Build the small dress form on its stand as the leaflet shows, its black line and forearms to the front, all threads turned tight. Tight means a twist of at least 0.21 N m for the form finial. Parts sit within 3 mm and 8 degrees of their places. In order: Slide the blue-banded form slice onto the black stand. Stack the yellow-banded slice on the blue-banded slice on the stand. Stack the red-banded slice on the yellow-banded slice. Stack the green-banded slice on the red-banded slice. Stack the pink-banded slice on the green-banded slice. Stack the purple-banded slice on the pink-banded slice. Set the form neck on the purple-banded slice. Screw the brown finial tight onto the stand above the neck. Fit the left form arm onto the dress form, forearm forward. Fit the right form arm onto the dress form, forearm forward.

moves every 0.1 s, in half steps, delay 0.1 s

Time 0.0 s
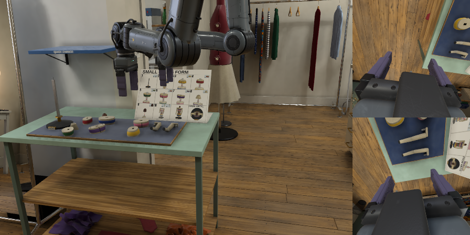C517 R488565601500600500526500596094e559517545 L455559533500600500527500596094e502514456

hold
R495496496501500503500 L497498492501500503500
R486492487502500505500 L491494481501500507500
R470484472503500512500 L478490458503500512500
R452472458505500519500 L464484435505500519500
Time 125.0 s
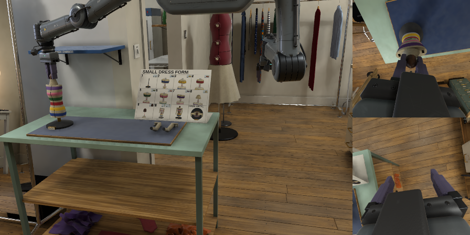C517 R612569620514587548596500472094e593536506 L339562645501600499569499427026e403486594

L502502501498608499500
L503504500498608499500
L503504500498608499500
L503504500498604499511
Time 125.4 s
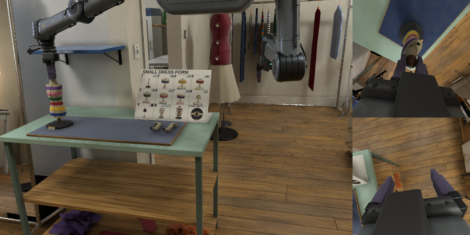C517 R612569620514587548596500472094e593536506 L339562645499600498494498400026e402481595

L502504501498584499500
L502504501500560500500e501506498
L503504500500532500500
hold
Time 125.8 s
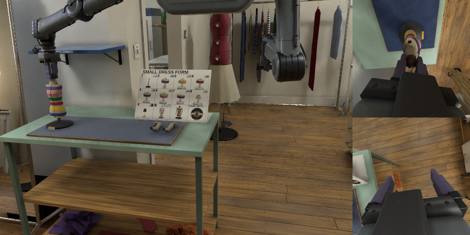C517 R612569620514587548596500472094e593536506 L339562645499600499445498416026e401481595

hold
L498498499500502500500
hold
hold
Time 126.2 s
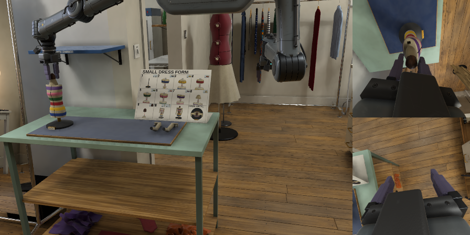C517 R612569620514587548596500472094e593536506 L340562645499600499441498419037e401481595

hold
hold
L500500500500478500500
L500500500500454500500
L502500501500428500500
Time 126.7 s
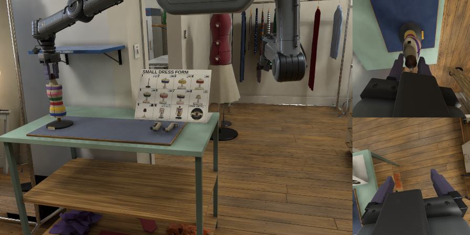C517 R612569620514587548596500472094e593536506 L339562645499600499451498413037e401481595

L502500501500406500500
L500500500500398500500
L500500500500396500500e505516497
L502500501500394500500
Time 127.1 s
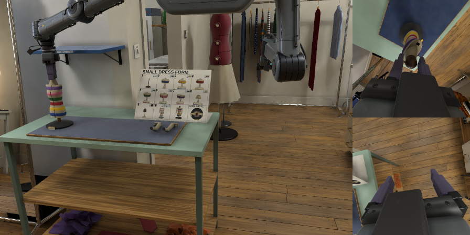C517 R612569620514587548596500472094e593536506 L339562645500600498520499402037e402482595

L501502498500396500500
L500500500500396500500e510526498
L500500500498396499500
L502502501500396500500
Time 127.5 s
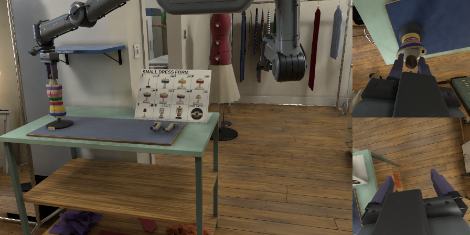C517 R612569620514587548596500472094e593536506 L340562645502600499590498456037e404488594

L500500500499396502500
L501500498500396500500
L500500500500396500500
L500502500500396500500
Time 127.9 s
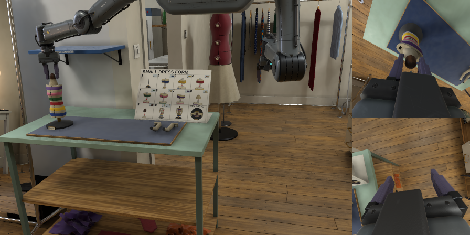C517 R612569620514587548596500472094e593536506 L340562645502600501597498525037e408495593

L500500503500396500500
L500500503499398502500
L499500502499398502500
L500500500500396500500
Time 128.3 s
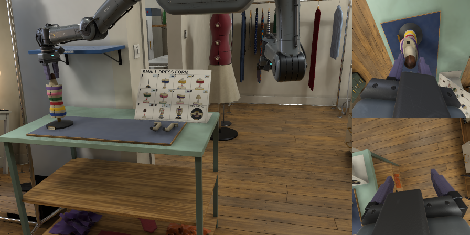C517 R612569620514587548596500472094e593536506 L340562646501600501549498587037e413501594

L500500500500396500500
L500500500499398502500
L500500500499402502462
L500500500500420500500
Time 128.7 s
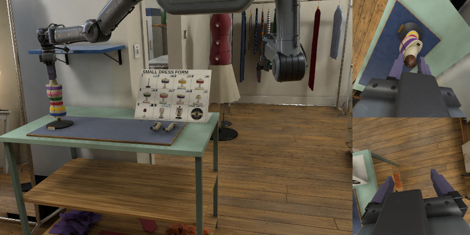C517 R612569620514587548596500472094e593536506 L340562646500600502471498596037e416504596

L498500499500444500500
L497500500500470500500
hold
hold
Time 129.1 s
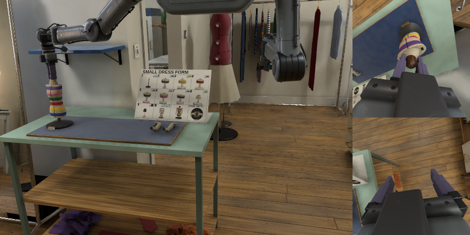C517 R613569620514587548596500472094e593536506 L340562645500600501439499579027e417503598

hold
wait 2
L499500502499522502500
L499500502500548500500
L500500503502574501500
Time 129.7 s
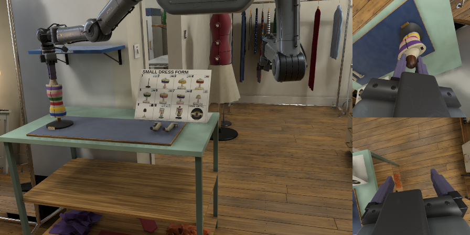C517 R613569620514587548596500472094e593536506 L340562645500600501448499585026e417503597

L500500503502594501500
L500500503500602500500
L500500503501604498500
L500500503501604498500
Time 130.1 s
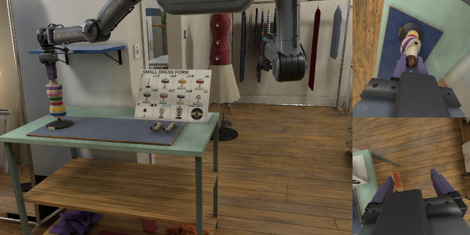C517 R612569620514587548596500472094e593536506 L340562645501600501525499597026e415503595

L500500503501604498500
L500500503501606498500
L500500503501604498500
L502500501501604498500
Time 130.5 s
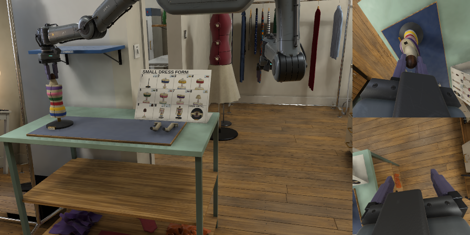C517 R612569620514587548596500472094e593536506 L340562645502600500581499558026e412500594

L502500501501604498500
L500500503501604498500
L502500501501604498500
L502502501501604498500
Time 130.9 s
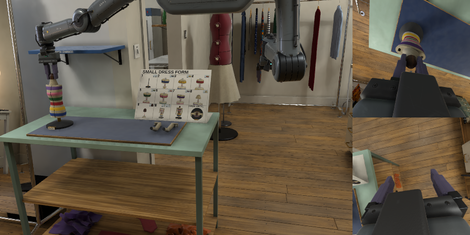C517 R612569620514587548596500472094e593536506 L340562645501600499598499483026e407493594

L502502501501604498500
L502502501500604497500
L502502501500602497500
L502502501500588497500
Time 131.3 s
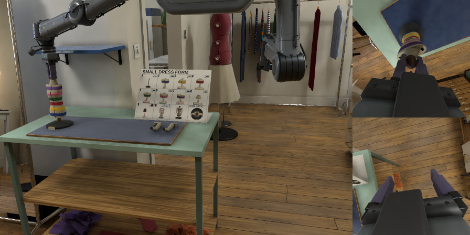C517 R612569620514587548596500472094e593536506 L339562645500600498549498413026e402484595

L503502500498570499500
L503502500500546500500
L500502500500528500500
L500502500498518499500
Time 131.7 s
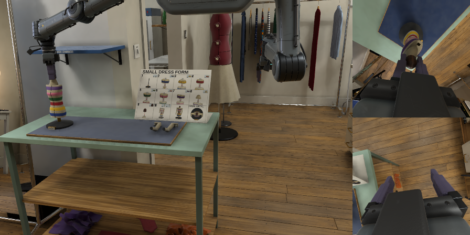C517 R612569620514587548596500472094e593536506 L339562645500600498513499401026e402482595

L500502500498514499500
hold
hold
L502502501500516500500
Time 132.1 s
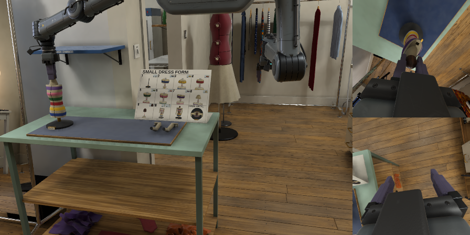C517 R613569620514587548596500472094e593536506 L339562645500600498507498400026e402481595

L500502500500532500500
L500502500500552500500
L500502500497566500500
L500502500497560500500
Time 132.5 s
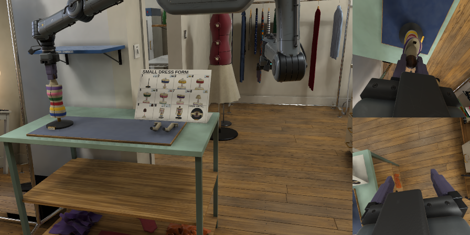C517 R612569620514587548596500472094e593536506 L339562645499600499477499403026e401481595

L500502500499548502500
L500502500499534502500
L500500500498524499500
L500500500498516499500
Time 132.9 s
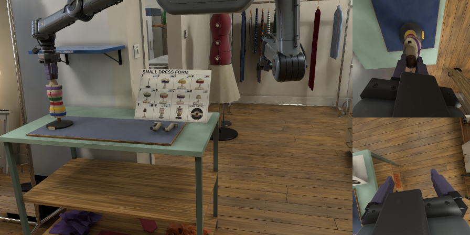C517 R612569620514587548596500472094e593536506 L339562645499600499447498415026e401480596

L500500500499512502500
L500500500499508502500
hold
hold
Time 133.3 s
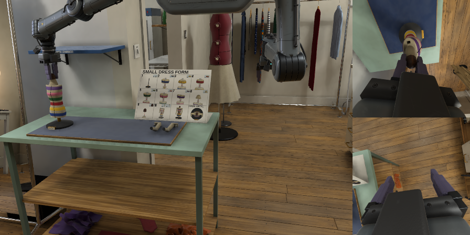C517 R612569620514587548596500472094e593536506 L339562645499600499441498419026e401479596

L500500500499500502514
hold
hold
hold
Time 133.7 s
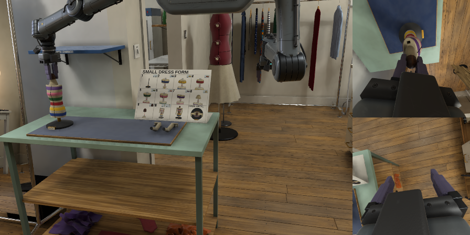C517 R612569620514587548596500472094e593536506 L339562645499600499441498419026e401480596

hold
hold
hold
hold
L500500500500476500500e501506498
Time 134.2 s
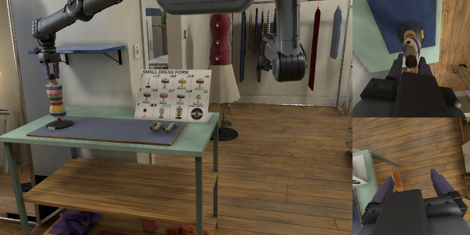C517 R612569620514587548596500472094e593536506 L339562645498600498441498419040e401480596

L500500500500448500500
L501502498500420500500
L500500500500398500500e503510497
L500500500500388500500
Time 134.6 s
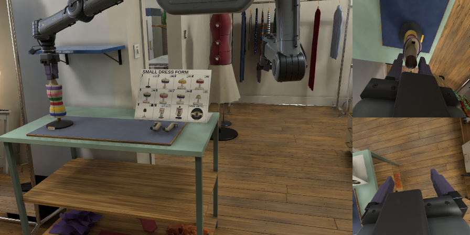C517 R612569620514587548596500472094e593536506 L339563645499600498485498401040e402481596

L502500501500388500500
L502500501500388500500e507520495
L502500501500388500500
L501500498500388500500
